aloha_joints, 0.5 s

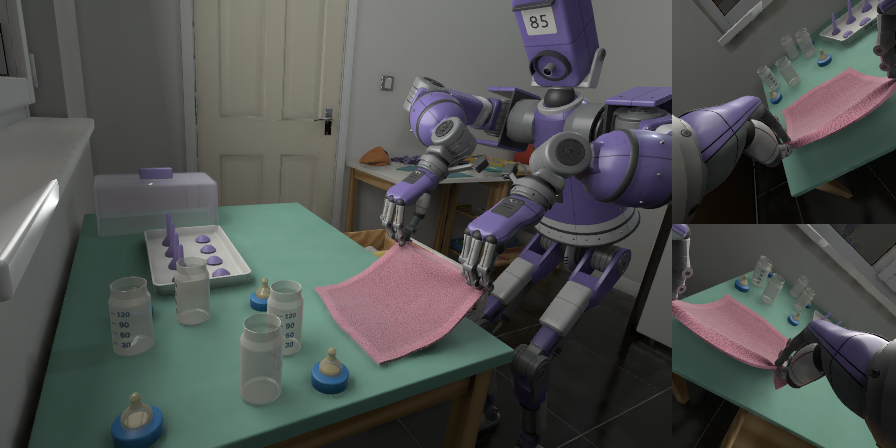R joints 131 3 -111 76 -116 64 -95, 620 85 884, 1 0 -100, 100 1 1, 0, tips 18 46 122, 24 59 126, 4 55 124, -13 52 121. L joints 104 58 -73 96 57 -63 42, 618 280 884, 2 0 -100, -100 -1 -2, 0, tips 16 -43 122, 20 -59 125, 3 -58 125, -12 -53 122. Torso joints 354. Base. Camera 1110 678 1142, -46 -83 -30, -88 47 7
[1.818, 1.013, -1.279, 1.677, 0.988, -1.095, 0.737, 0.00, 0.016, -0.043, 0.122, 0.020, -0.059, 0.125, 0.003, -0.058, 0.125, -0.012, -0.053, 0.122, 2.280, 0.053, -1.930, 1.334, -2.017, 1.114, -1.666, 0.00, 0.018, 0.046, 0.122, 0.024, 0.059, 0.126, 0.004, 0.055, 0.124, -0.013, 0.052, 0.121, 0.354, 0.000, 0.000, 0.000]

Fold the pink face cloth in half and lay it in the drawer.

[1.853, 1.007, -1.259, 1.668, 1.034, -1.151, 0.706, 0.00, 0.018, -0.065, 0.111, 0.020, -0.042, 0.118, 0.004, -0.051, 0.122, -0.012, -0.053, 0.122, 2.308, 0.059, -1.906, 1.334, -1.973, 1.137, -1.702, 0.00, 0.018, 0.068, 0.111, 0.020, 0.040, 0.118, 0.005, 0.048, 0.121, -0.013, 0.051, 0.121, 0.354, 0.000, 0.000, 0.000]
